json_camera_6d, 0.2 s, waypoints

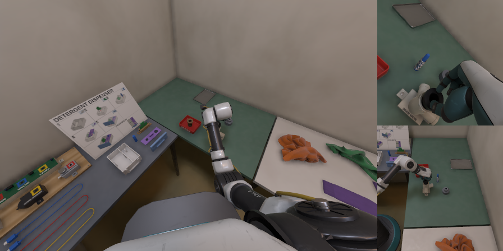R 185 -20 788, 0 63 77, 40 -71 58, 8, tips 16 30 124, 16 63 124, 6 44 75, -10 40 66, -22 39 60. Base. Camera 720, 0 -64 -77
{"arm": {"position": [0.185, -0.020, 0.788], "rotation": [-0.918, -0.308, 0.248, 0.396, -0.709, 0.584], "gripper": 0.008, "thumb": [0.016, 0.030, 0.124], "index": [0.016, 0.063, 0.124], "middle": [0.006, 0.044, 0.075], "ring": [-0.010, 0.040, 0.066], "little": [-0.022, 0.039, 0.060]}, "base": [0.000, 0.000, 0.000]}

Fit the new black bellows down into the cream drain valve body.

{"arm": {"position": [0.186, -0.006, 0.801], "rotation": [-0.919, -0.305, 0.252, 0.395, -0.704, 0.591], "gripper": 0.008, "thumb": [0.016, 0.033, 0.124], "index": [0.016, 0.062, 0.124], "middle": [0.006, 0.043, 0.074], "ring": [-0.010, 0.040, 0.066], "little": [-0.021, 0.039, 0.059]}, "base": [0.000, 0.000, 0.000]}
